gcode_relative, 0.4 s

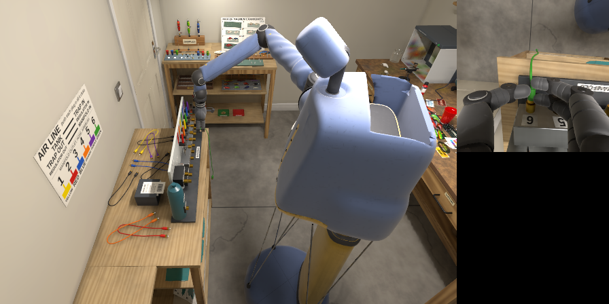R 721 -476 917, 5 1 -100, -31 95 0, 2, tips 0 -15 160, 15 5 162, -15 12 161. Base. Camera 143 859 2076, 21 -70 -69, -96 -28 0

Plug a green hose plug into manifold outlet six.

G91 G1 X0.0 Y0.0 Z0.0 A0.0 B0.0 C0.0 S0.0
